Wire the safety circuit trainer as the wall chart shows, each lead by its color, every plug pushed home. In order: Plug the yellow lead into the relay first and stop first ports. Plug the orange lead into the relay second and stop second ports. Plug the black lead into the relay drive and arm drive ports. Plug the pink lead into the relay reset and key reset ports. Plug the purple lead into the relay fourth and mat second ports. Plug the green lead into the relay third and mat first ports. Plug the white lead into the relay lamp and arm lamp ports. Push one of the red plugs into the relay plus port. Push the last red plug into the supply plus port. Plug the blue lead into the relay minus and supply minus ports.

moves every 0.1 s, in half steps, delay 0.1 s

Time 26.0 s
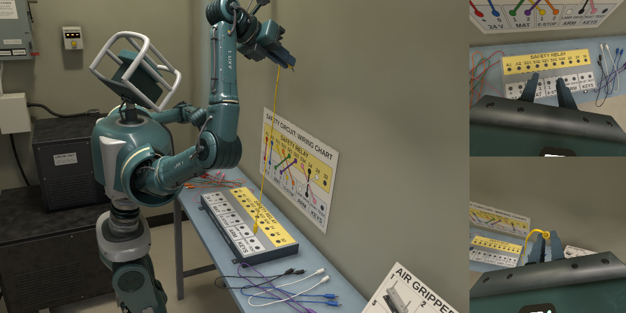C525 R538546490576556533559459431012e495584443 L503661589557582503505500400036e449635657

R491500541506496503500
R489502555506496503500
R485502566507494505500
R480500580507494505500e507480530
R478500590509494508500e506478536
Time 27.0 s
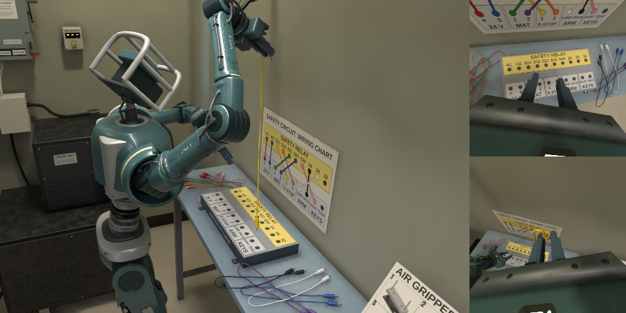C525 R528546533566558548569476432012e499575461 L503661589557582503505500400036e449635657

R475502611513492506500e502480559
R474502613513492506500e500482561
R473500611511490508500e499484567
R476500605511492508500e499488567
R477500596511494506500e496490560
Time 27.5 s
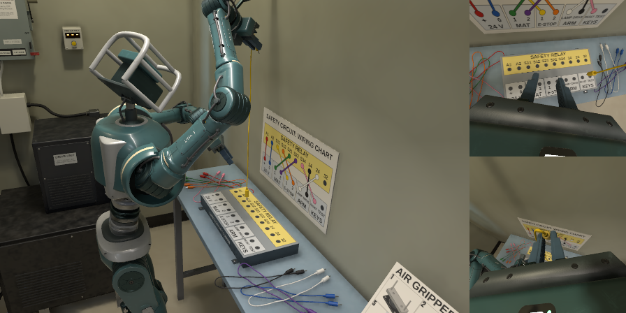C525 R521547564558557558576489436012e500570479 L503661589557582503505500400036e449635657

R480500582510494504500
R484500570508494503500
R488500557508496503500
R490500547506498503500
R492500533504498503500
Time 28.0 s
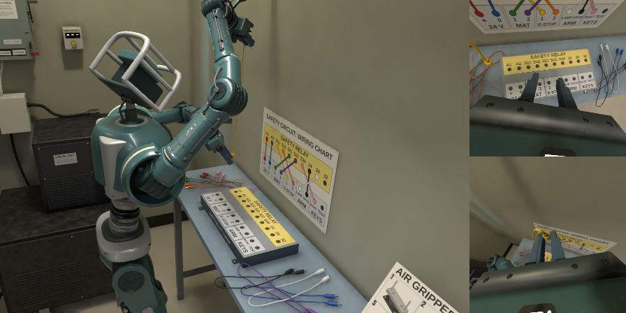C525 R517547583553554565579497438012e499569493 L503661589557582503505500400036e449635657

R494500521504498503500
R496500510
hold
hold
hold
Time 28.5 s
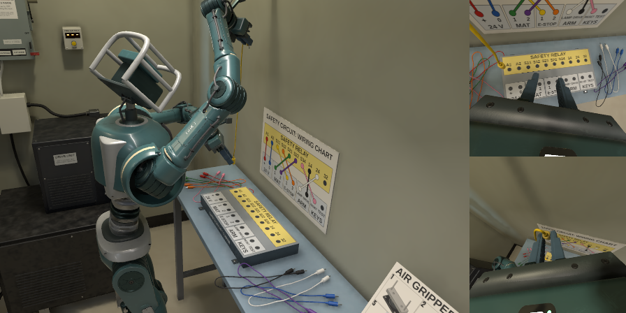C525 R515547588552554567579499439012e498568497 L503661589557582503505500400036e449635657

hold
hold
hold
hold
hold
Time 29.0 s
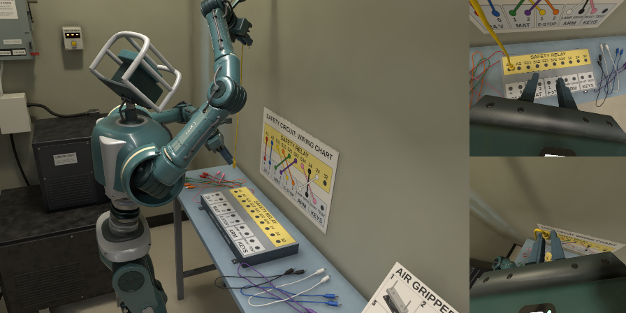C525 R515547587552554566579499439012e498568497 L503661589557582503505500400036e449635657

hold
hold
hold
hold
hold
